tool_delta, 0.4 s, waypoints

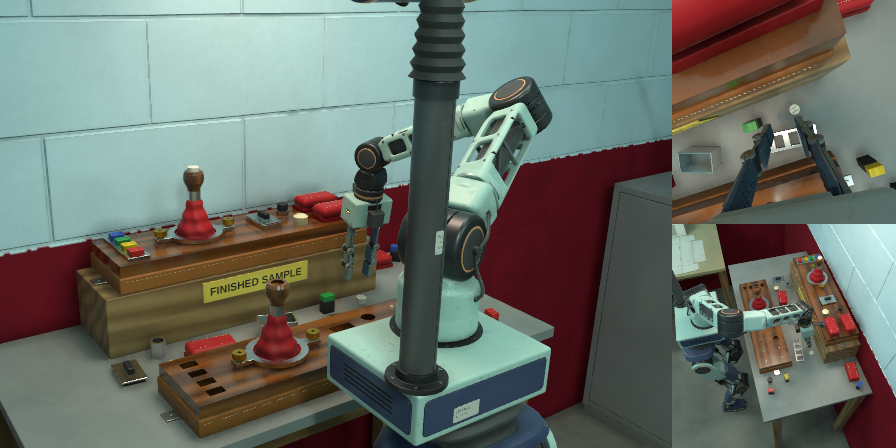R 67 652 1628, -9 99 13, 87 1 49, 40. Base. Camera 751, 1 32 95, 100 -3 0

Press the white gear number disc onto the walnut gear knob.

R516528527500503489500 B500500500
